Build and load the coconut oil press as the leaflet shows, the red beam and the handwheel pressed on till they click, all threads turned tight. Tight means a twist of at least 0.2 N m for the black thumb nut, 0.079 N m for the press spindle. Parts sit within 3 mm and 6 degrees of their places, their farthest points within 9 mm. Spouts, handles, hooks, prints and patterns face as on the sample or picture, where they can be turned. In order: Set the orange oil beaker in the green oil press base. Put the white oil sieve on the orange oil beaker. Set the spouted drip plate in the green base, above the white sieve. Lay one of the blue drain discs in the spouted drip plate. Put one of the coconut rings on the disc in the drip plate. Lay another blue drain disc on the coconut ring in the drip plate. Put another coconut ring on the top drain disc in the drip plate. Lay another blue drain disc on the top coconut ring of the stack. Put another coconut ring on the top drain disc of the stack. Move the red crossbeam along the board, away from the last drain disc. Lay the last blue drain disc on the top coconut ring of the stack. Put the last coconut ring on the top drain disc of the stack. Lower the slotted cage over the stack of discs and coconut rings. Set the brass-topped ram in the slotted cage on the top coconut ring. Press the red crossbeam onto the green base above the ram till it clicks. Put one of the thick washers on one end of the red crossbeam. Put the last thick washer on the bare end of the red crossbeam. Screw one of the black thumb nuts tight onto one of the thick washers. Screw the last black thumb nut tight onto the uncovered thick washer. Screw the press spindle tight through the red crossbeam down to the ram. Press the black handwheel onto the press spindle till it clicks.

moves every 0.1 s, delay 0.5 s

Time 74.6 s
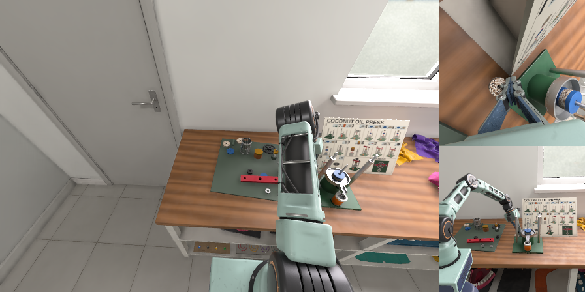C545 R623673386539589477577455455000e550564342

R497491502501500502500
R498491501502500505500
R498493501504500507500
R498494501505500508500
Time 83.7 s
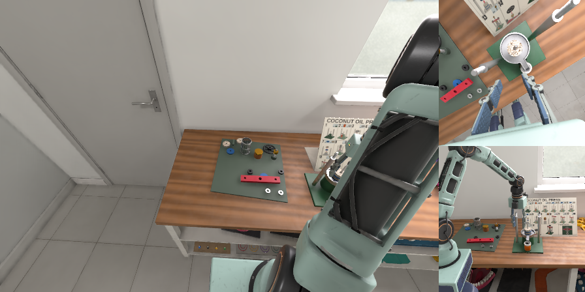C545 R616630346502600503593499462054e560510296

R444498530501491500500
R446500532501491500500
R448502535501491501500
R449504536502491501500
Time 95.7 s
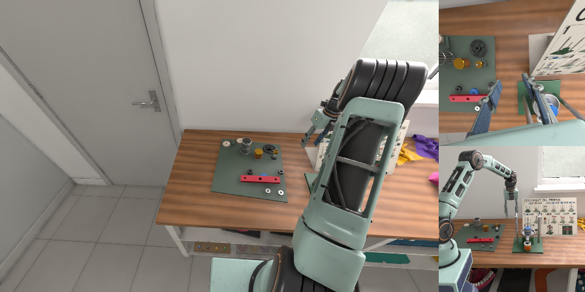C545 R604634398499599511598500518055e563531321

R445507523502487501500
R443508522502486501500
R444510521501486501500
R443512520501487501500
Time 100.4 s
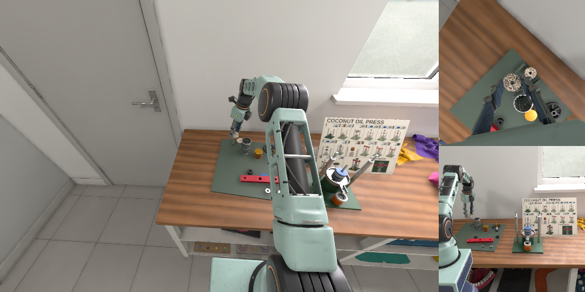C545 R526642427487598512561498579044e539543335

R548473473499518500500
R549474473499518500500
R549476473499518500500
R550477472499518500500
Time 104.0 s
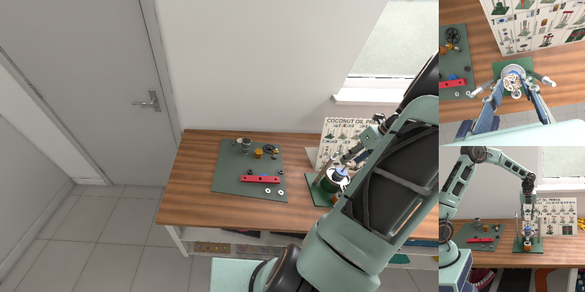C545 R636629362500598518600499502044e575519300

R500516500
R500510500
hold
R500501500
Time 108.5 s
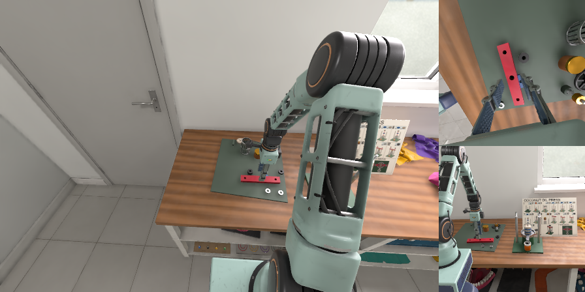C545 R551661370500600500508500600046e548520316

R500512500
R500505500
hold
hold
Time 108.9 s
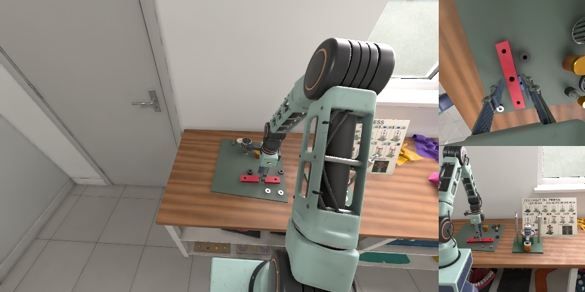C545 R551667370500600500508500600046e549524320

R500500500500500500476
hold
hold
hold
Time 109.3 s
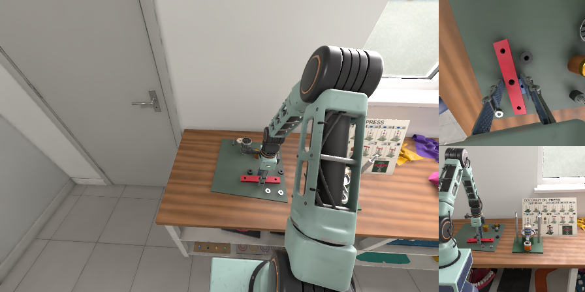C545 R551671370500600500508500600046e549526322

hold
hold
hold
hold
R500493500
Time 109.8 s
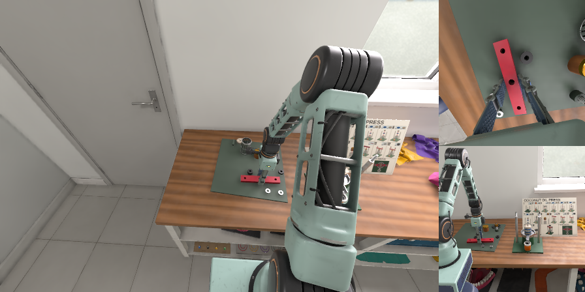C545 R551671370500600500508500600033e549526322

R499486500
R496483499
R491485498
R478490494500500501500
R465495491500500502500
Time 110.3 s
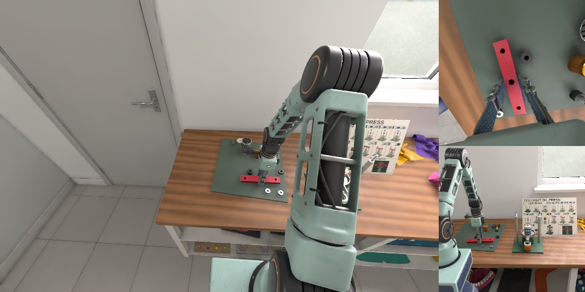C545 R551670369500600500508500600033e549526321

R454500489500499503500
R452504488500499503500
R460509490500499503500
R472512493
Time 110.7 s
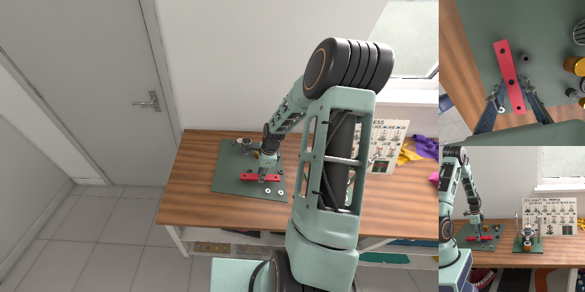C545 R548664369500600501508499600033e547521318

R486513496
R495512498500500501500
R499510500
R501507501
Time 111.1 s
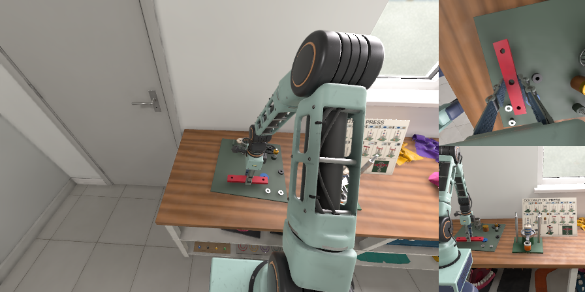C545 R529665364496600501507500600033e539521318

R500504500
hold
hold
R500502500500500500510
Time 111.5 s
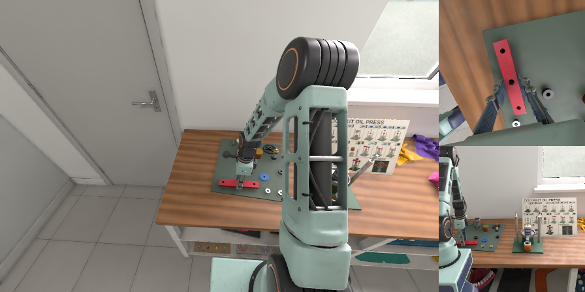C545 R524671362495600501507500600033e538524321

hold
hold
hold
R500497499
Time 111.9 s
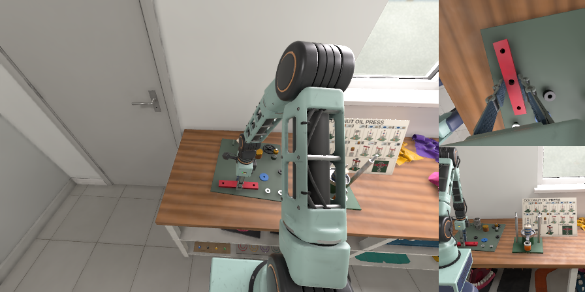C545 R524672363495600501507500600033e538525322

R500491500
R504487501500502500500
R510487503500506500500e500492492
R515490505500513499500e499494494
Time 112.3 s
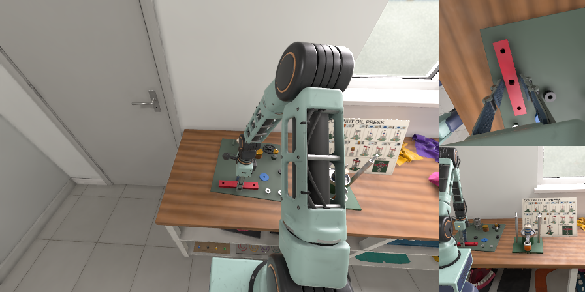C545 R524672363495600500507500600043e538525322

R518492507500521499500e499496496
R520494507500528499516
R522494508499533499500
R523494509499536499500
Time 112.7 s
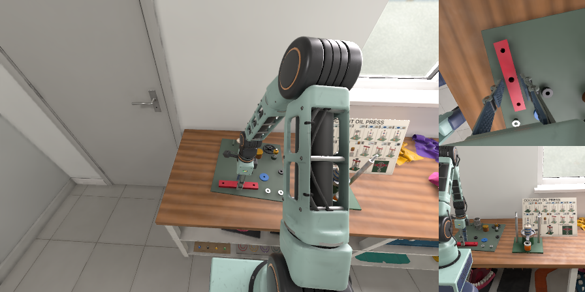C545 R526668363495600501511500599043e538522319

R525495509499537499500
R524496508499536499500
R524496509499536499500
R524497509499536499500
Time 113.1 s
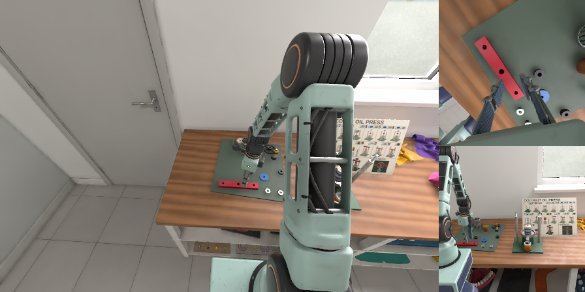C545 R534665366497600502548500588052e537520318

R524498509499535499500
R522500508499530499500
R520502507499525499500
R516504505499518500500
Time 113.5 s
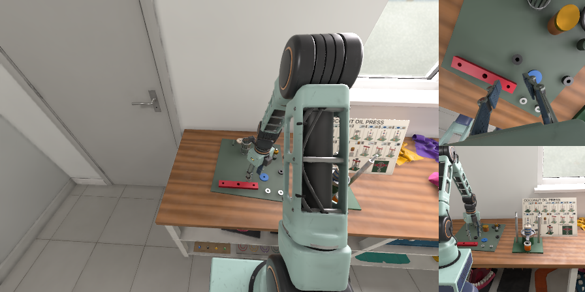C545 R545663370499600502587500549059e536521318

R511506504500511500500
R507506503
R503503501500501500500
hold
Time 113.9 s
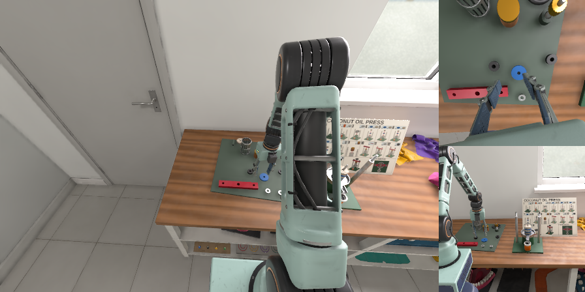C545 R554663374500600501600500505059e535524321

hold
hold
hold
hold
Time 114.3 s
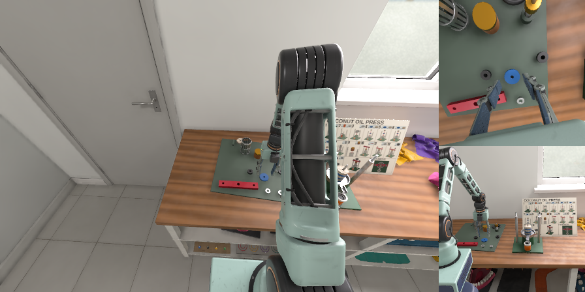C545 R558665375500600500600500495059e537526323

hold
R500505500500500499500
R500511500500501499500
R500515500
R501516500
R500513500
R500509500
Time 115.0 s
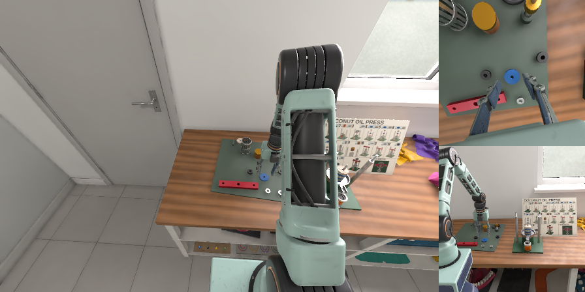C545 R558665375500600500600500495059e536527324

R500505500
hold
hold
R500499500500500500482
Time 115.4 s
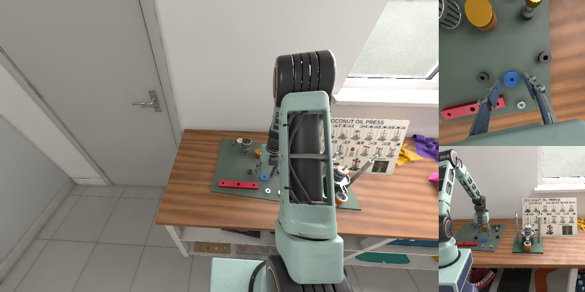C545 R558671375501600500600499494059e537530327

hold
hold
hold
hold
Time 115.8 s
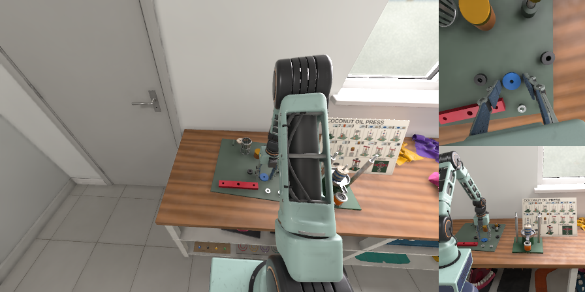C545 R558673375501600500600499494059e537531328

hold
hold
hold
R500493500
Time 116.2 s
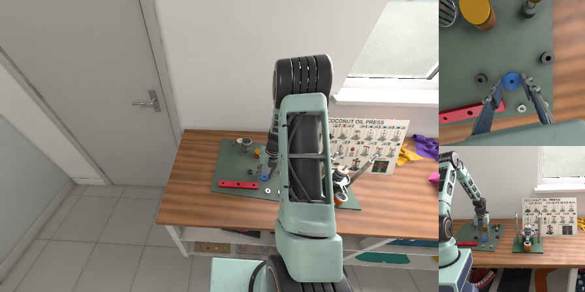C545 R558673375501600500600499494045e537531328

R500485500
R502477498
R507472496
R518468489e503480481
R530466483
R540467479500501500500
R546469477
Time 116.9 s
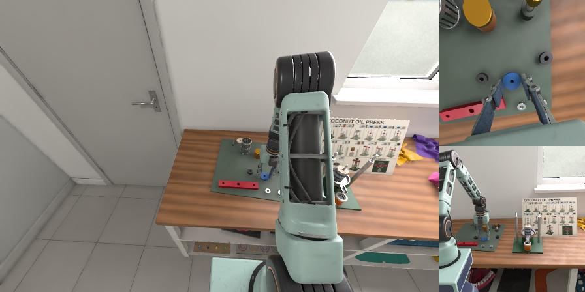C545 R558668375501600500600499494045e537527324

R549471477499501500500
R550473477
R551475478499501500500
R552476479
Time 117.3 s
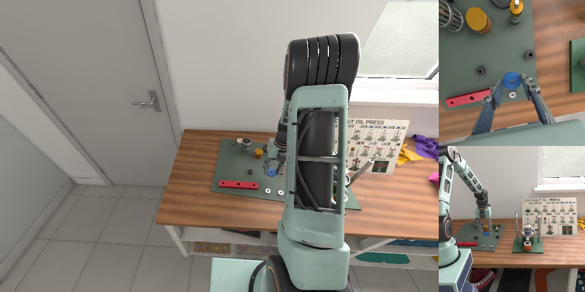C545 R568654369501600501600499494045e541518315

R554476482500501500500
R555478484500502499500
R555480489
R555482495
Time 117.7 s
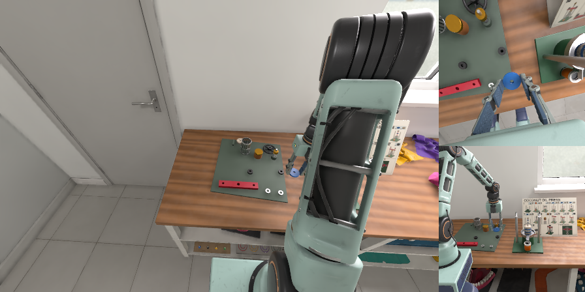C545 R589642359501600500600499493045e549513306

R549487503500501500500
R541492511e520518514
R529497520
R519500525
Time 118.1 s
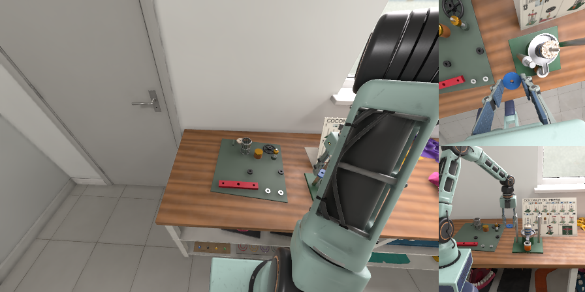C545 R613631351501600500600499490045e559513303

R510502522
R504502515
R500501507
hold
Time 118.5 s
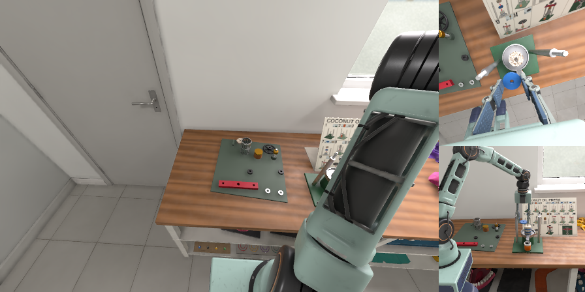C545 R632626354500600500599500489045e568521308

hold
hold
hold
hold
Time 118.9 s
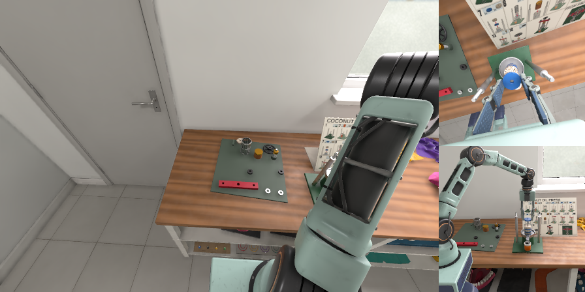C545 R636627362501600500599499489045e570525312

hold
R501504500
R501508499500501500500
R501511499
R500512500
R500517501
R500520500
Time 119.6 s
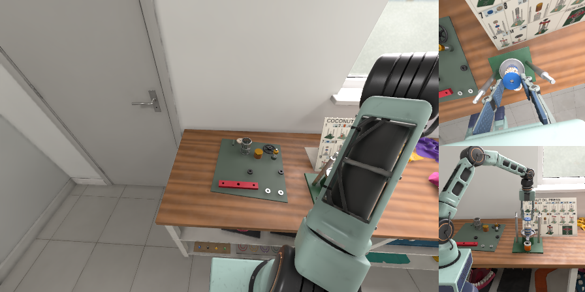C545 R636627362501600500599499489045e571525312

R500517500
R500511500
R500505500
R500502500
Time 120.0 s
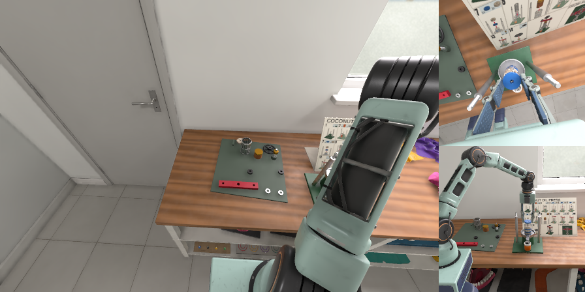C545 R636633362501600500599499489045e572527314

hold
hold
R500500500500500500510
hold
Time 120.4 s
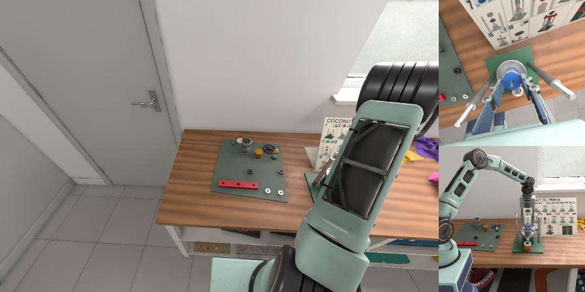C545 R636639362501600500599499489045e573529315

hold
hold
R500497500
R500491501
R498486506
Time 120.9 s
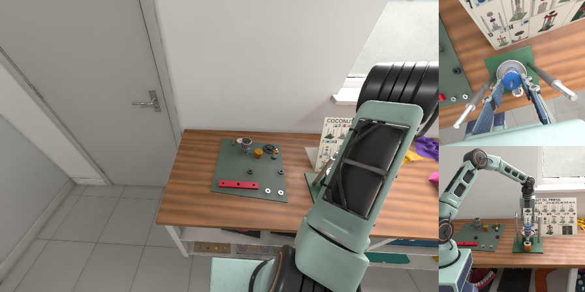C545 R636639362501600500599499489051e573529315

R495484516
R487482528500502500500
R479479539502505500500
R470478544504508500500
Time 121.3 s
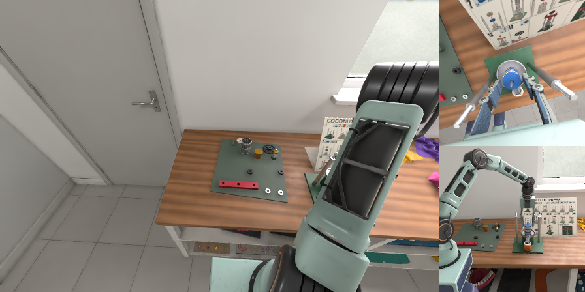C545 R636638362501600500599499489055e573528314

R462481546505511499500
R457485545506512498500
R453489543506513498500
R452493540506513498497
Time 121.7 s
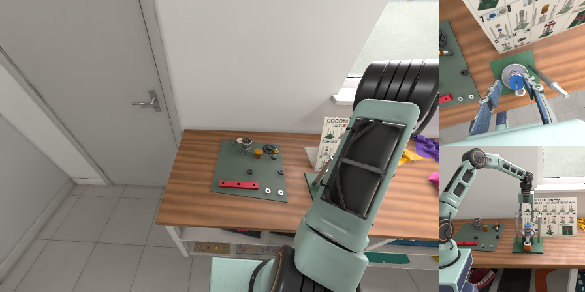C545 R632630371501600500599499486055e569529317

R450497539506513498500e465499508
R448500538506513498500e463501509
R446503536506513497500
R447505535506512497500
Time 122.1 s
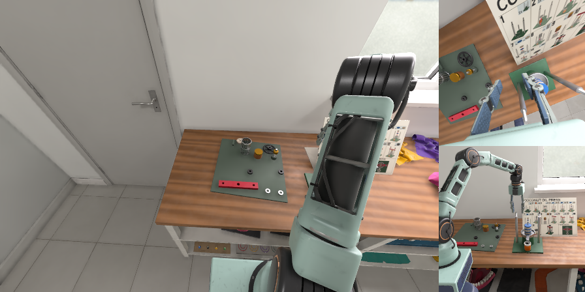C545 R616623390504600508596499470055e558527320

R447508533505512497500
R447511532505513497500
R447514531505513496500
R447517530505512496500
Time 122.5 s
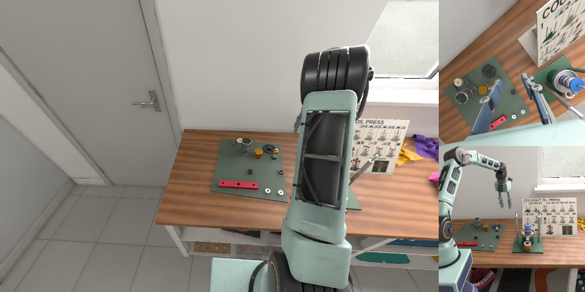C545 R593622407509598515588499452052e542527324

R448521529505512496500
R449526528505513496500
R450532526504513495500
R455538522504512495500
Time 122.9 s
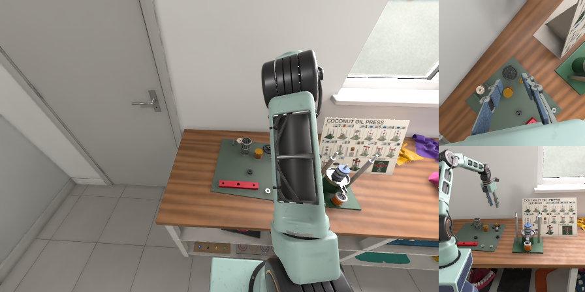C545 R570625421518596520577499436052e526534329

R463543518504510496500
R473544513503508497500
R484543508502505499500
R494534503502502500500
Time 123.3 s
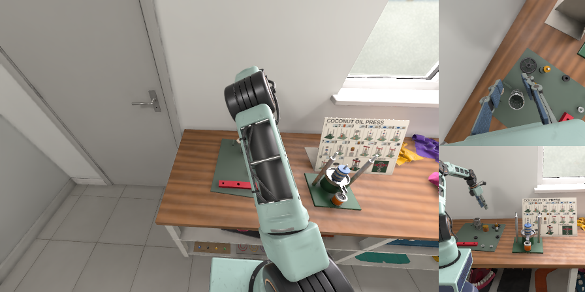C545 R547635434528593522563499423052e511550336

R499523500501501500500
R500512500
hold
hold
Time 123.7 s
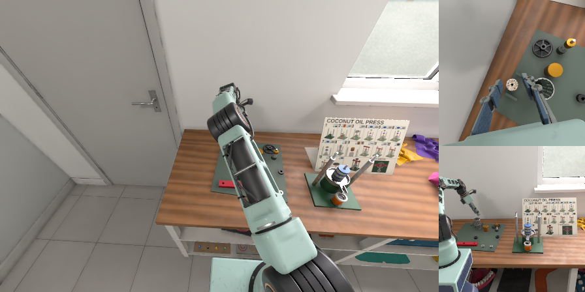C545 R532654440537591521552499415052e506571340

hold
hold
hold
hold
